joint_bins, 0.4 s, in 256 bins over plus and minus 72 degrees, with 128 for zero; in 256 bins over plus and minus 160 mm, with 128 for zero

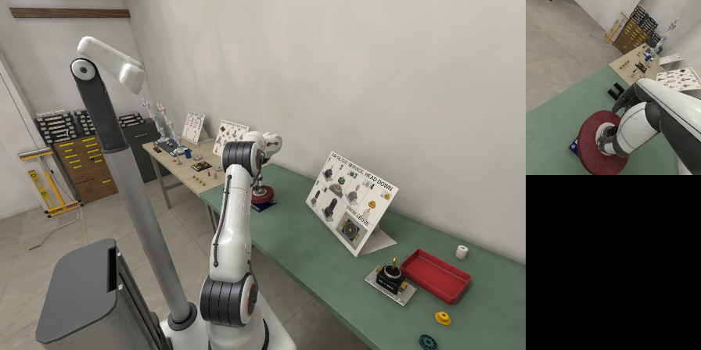R joints -47 36 73 20 68 -98, 437 588 112, 1 0 -100, -32 95 0, 45, tips 26 20 177, 21 110 178, 9 62 105, -14 57 94, -30 56 85. Torso joints 461. Base. Camera -22 -403 715, 42 79 -44, 86 -51 -10

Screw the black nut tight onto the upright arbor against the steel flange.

131 131 124 126 132 125 78 125 128 128 128 128 128 128 128 128 128 128 128 128 128 128 128 128 128 128
